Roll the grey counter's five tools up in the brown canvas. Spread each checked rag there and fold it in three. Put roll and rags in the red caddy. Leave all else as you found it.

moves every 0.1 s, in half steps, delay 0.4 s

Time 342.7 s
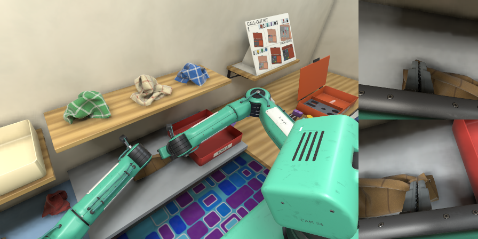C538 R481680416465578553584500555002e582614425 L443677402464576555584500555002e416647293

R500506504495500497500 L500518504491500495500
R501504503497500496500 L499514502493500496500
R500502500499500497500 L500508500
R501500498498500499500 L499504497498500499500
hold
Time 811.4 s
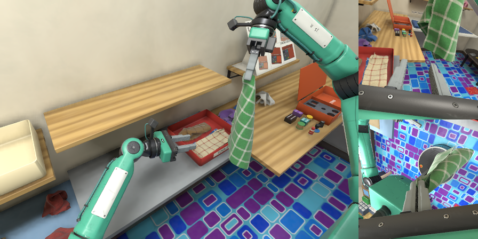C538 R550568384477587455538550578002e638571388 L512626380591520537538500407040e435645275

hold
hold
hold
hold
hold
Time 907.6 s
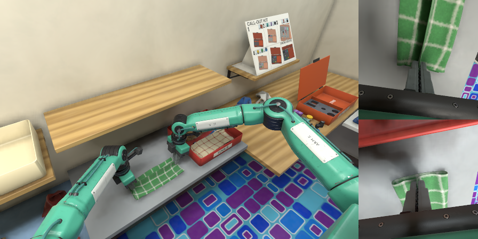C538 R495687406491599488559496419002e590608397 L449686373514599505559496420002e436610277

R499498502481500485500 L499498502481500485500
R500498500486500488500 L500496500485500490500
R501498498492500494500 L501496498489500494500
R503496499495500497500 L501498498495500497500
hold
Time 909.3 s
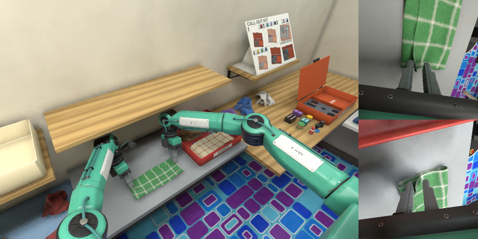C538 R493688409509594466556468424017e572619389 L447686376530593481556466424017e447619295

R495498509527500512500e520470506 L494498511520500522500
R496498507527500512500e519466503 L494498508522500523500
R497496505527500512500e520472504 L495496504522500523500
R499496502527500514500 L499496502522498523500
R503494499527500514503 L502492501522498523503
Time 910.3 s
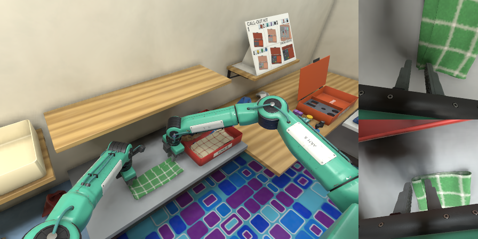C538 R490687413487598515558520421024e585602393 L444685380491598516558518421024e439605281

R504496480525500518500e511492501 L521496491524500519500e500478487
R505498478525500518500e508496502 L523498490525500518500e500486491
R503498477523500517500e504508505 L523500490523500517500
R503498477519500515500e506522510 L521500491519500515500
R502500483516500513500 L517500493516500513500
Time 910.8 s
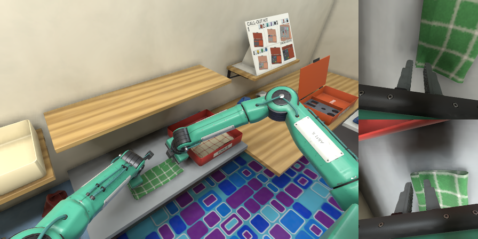C538 R491685409473589537553546429020e589594392 L447683378473589536553545428020e438598275

R501500489511500508500 L512500495511500508500
L507500495507500504500
R502498496502500501500
hold
hold
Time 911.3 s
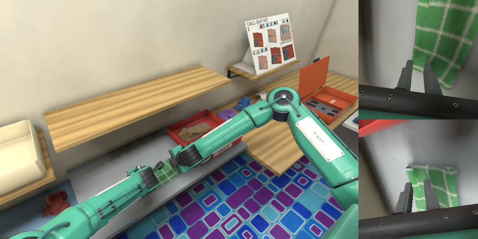C538 R491685404462577551546564438020e591595394 L452683376463578551546563437020e437597273

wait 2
R503500499 L501500498
R503504499 L501502498
R503506499 L503504499
R501504498 L503504499
R501502498 L501504498
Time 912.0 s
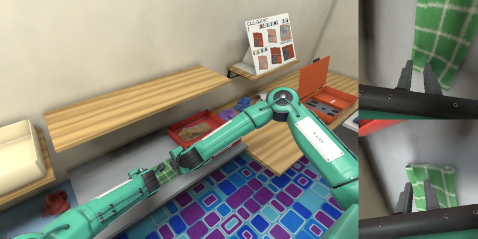C538 R491685404462577552546564438020e590595394 L453683376463577552545564438020e437598273

R501502498 L501504498
R503504499
R503504499 L502502501
R503504499 L502504501
R501504498 L501504498
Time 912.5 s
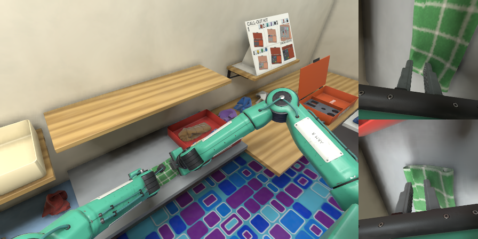C538 R491686404462577552546564438020e590596394 L453685376463577552545564438020e437599273

R501504498 L501504498
R501504498 L502504496e496518503
R501506498 L503504499e492526498
R501498498 L500498500e503500506
Le507490508
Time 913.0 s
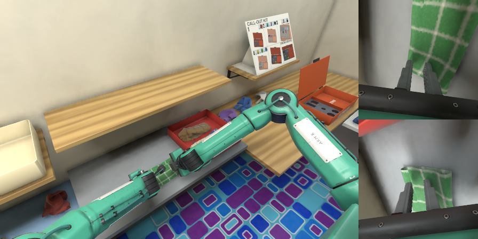C538 R491688404462577552546564438020e590598394 L452687376463577552545564438020e437600274

L503498499
hold
hold
hold
R503502499 L503502499
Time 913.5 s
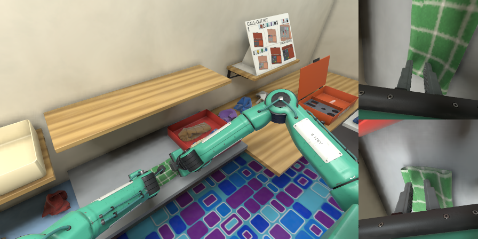C538 R491688404462577552546564438020e590598394 L452687376463577552545564438020e436600274

L503504499
hold
hold
R505502496 L506502494
R508502489 L508502489
R512502486 L509502487
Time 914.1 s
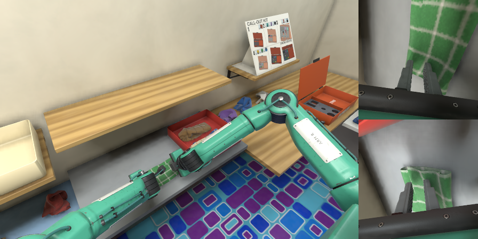C538 R491688404462577552546564438020e590598394 L453687376462577552545564438019e436601274

R513502484 L512502486
R514502482 L514502482
R515502481 L514502482
R516502479 L515502481
R515502481 L515502481
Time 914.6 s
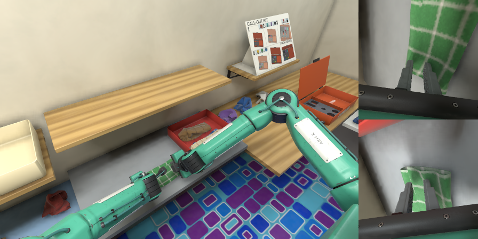C538 R493688402462576552546565439019e590598394 L454687374462577552545564438019e436601273

R516502479 L515502481
R516502479 L515502481
R517502480 L516502479
R517502480 L516502479
R516502479e498498499 L517502482
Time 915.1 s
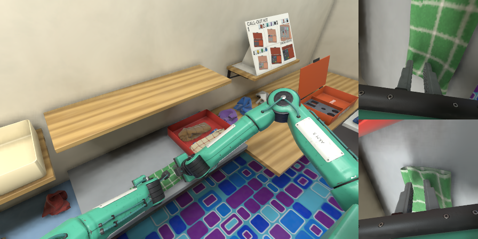C538 R497688396462576552546565439019e592597395 L458687369462576552545564438019e435601270

R516502479e498498499 L517502482
R516504479e500498500 L515502481
R515502481 L515502481
R514502482 L514502482
R513504484 L513502484e502496501
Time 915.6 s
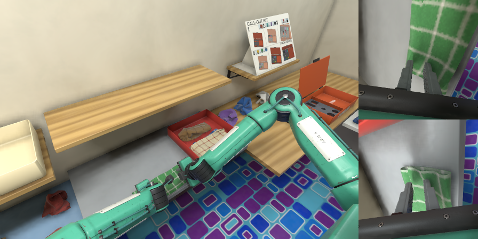C538 R500688392462576552545565439019e593596395 L461687364462576552545564438020e434600269

R513504484 L509502487
R512502486 L511502488
hold
R505504496
hold
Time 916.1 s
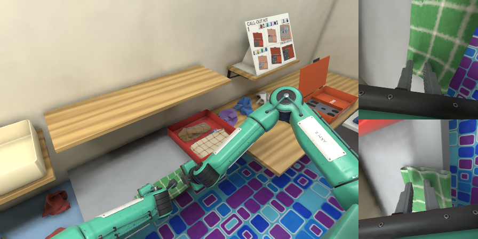C538 R504688387462576552545565439019e593595395 L464687360462576552545564438019e434600268

hold
R501502498500500500503 L501502498499500502503
hold
R504502497 L502502496498500499500
R504500497 L502498496
R502496496 L502494496
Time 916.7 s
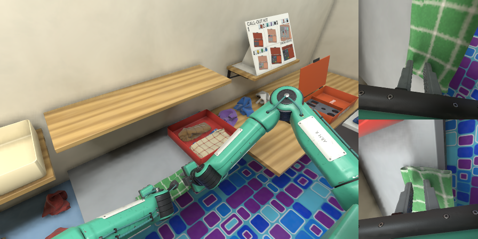C538 R504688386462576552545565439019e594595395 L465687359462577552545564438019e434600268

R502490496 L502488496
R505484496502500501506 L503484495502500501506
R509482491504500505500 L507484490504500505500
R511484488506500506506 L510486485506500506500
R513488484508500506500 L514488482508500506500
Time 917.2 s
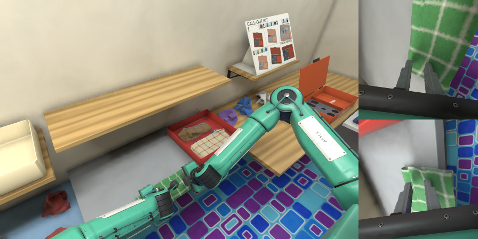C538 R504688386462576552545565439022e594595395 L465686359462577552545564438022e434599267

R514492482510500507500e493498496 L516490479510500507506
R516496479511500508500 L518494478510500507500
R517496477513500509500 L518498475511500508500
R518500475512500511500 L518500475512500511500
R518502475511500510500 L517502477512500511500
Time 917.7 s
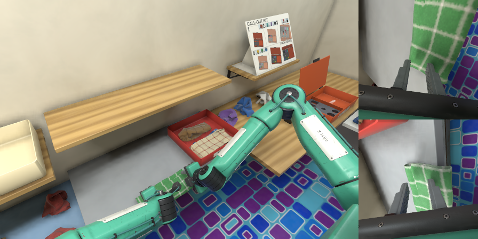C538 R507684383459572556543570442034e594593394 L467683355459572556542569442035e433599265

R515506481511500508500 L517506480511500508500
R513510484511500506500 L515510481511500508503e495532509
R510514489509500505500 L509512487510500507500e493540505
R506516492508500506500 L506516492508500506500e494542506
R504518493508500506500 L505518496506500506500e496536507
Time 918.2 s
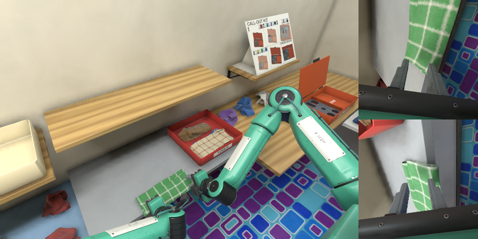C538 R511684377453562563536578450034e592595394 L471682349454563563537578449034e433602266

R502518496506500506500 L504520497506500506500
R502514496504500505500 L502516496506500506500
R504512497504500502500 L504514497e499534502
R503506499504500502500 L503508499502500501500e493532492
R503502499 L501502498502500501500e497522494
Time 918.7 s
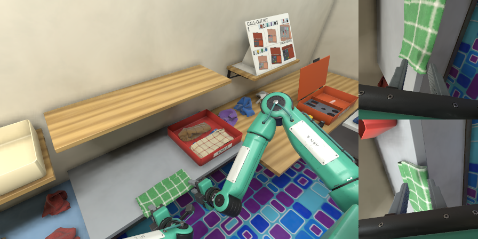C538 R513688375450554568532584457034e586601394 L474687346450554568532584456037e431611268

R503500499 L501500498e499512497
Le499508497
hold
hold
R494500506500502500503 L496500507502500501500
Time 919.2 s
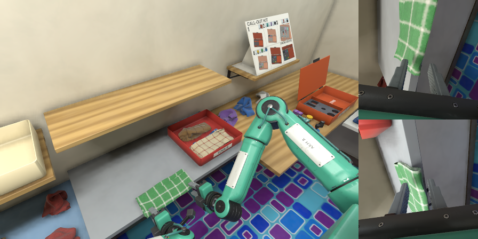C538 R513691374448550569530587460034e584605394 L474690346449551569529586459037e430619268

R489502517500502500506e496496498 L489502517502500501503
R486504522 L486504522
R486502522 L487502520
R489502517 L489502517
R492500511 L491500513
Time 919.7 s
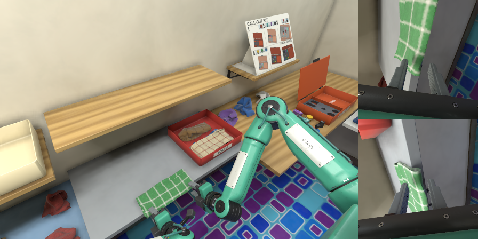C538 R512691375449550570529586459037e584605394 L473690347449550570529587459037e430620267

R496498507 L496496507
R501494503500500500496 L502492501501500498496
R503490499 L504490497
R505488496500500500494 L502490496502500501493
R505490496 L505490496
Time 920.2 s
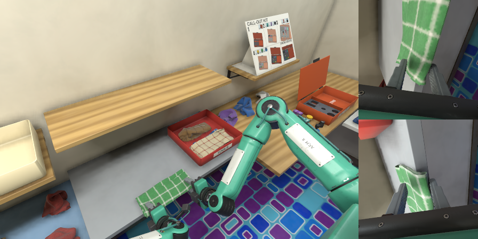C538 R508692381449550570529586459040e584604394 L469691352449550570529587459040e430620268

R505490496500500500494 L505490496500500500494
R502492496 L504492497
R502492496502500501492 L504492497500500500492
R504496497 L504496497
R505500496500500500492 L504500497500500500492
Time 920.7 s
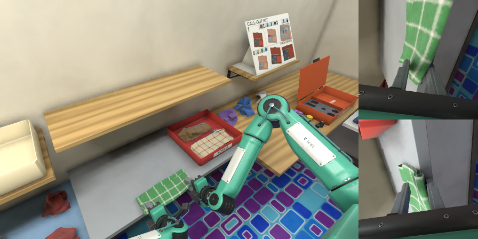C538 R509690380449550570530586459030e585603394 L470689352449550570529587460031e430619267

R505506496500500500492 L505504496499500502492
R506506494500500500495 L506506494499500502495e504500509
R505504496 L505504496
hold
hold
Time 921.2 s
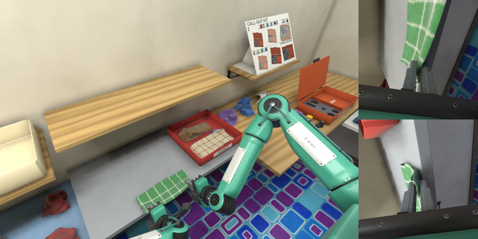C538 R509690380449550570530587460006e585602394 L470688352449550570530587460007e430619266

hold
R501498498
R500496500 L501496498
R500490500498500499500 L500490500499500497500
R499484502496500498500 L499484502497500496500
R499478502496500498500 L501478503496500498500
R500474504496500498500e511472497 L502474505495500497500
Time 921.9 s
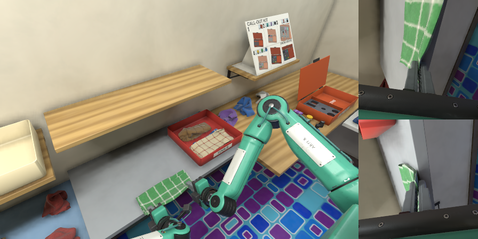C538 R509691379449550570529587460004e585603394 L471689351449550570529587460004e430618267

R499472506496500495500e512468495 L499470506496500495500
R496468507496500495500 L496468507496500495500
R494462511493500496500 L497462510494500494500
R494456515491500495500 L497456514492500494500
R494454515492498494500 L495454518492500494500e506460494
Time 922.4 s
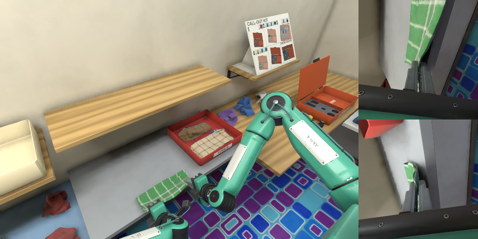C538 R509686380450553569531585457004e587599393 L470685352450553568531585457004e430615266

R495454518492500494500 L494454520492500494500e506458494
R499454524492500494500 L498452521492500494500
R503452529492500494500 L501452528492500494500
R511452535489500494500 L510452537491500495500
R518452543489500494500e556470498 L518454543491500495500
